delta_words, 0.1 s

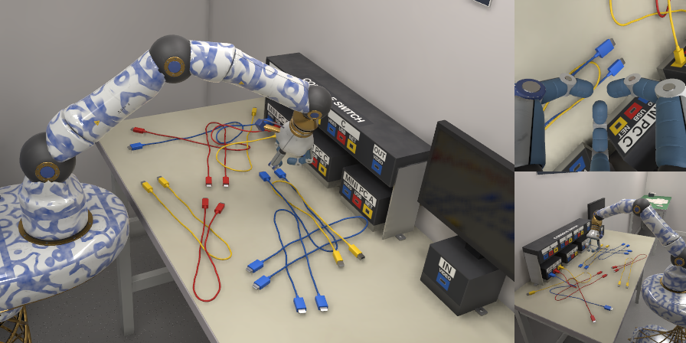R 121 816 1347, -19 88 44, 62 -24 75, 19, tips 0 -17 133, 15 9 133, -16 8 132. Base. Camera 909, 4 53 84, 100 -7 0

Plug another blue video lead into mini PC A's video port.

R down 10 away 3 ccw 1 open 1i500499500m499501500 B500500500
